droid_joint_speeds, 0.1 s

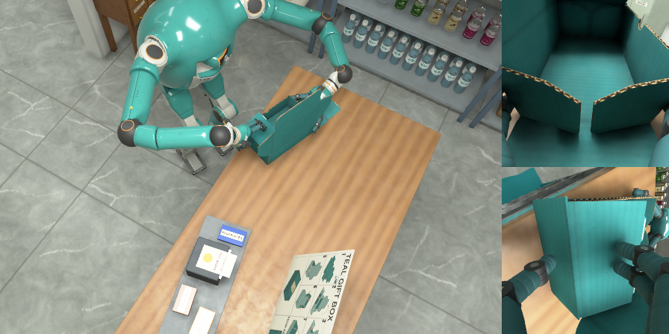R joints 99 72 -57 99 123 -67 -45, 524 -94 91, -2 68 -73, -1 73 68, 63, tips 0 -41 146, 12 40 146, -12 39 146. L joints 63 64 -28 93 131 -62 23, 537 124 34, 3 -93 -36, -100 -3 0, 126, tips 0 87 138, 12 -85 140, -12 -83 141. Torso joints 381. Base. Camera 1151 -694 1572, -32 31 -89, 63 78 4

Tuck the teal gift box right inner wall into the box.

[0.01, -0.01, -0.02, 0.06, -0.08, 0.05, 0.09, 0.49, 0.000, 0.000, 0.000, 0.000, 0.000, 0.000, 0.000, 0.000, 0.000, 0.00, 0.00, 0.00, 0.00, 0.00, 0.00, 0.00, 0.00, 0.000, 0.021, -0.010, 0.000, -0.015, -0.010, 0.000, -0.012, -0.006, 0.000, 0.000, 0.000, 0.00]
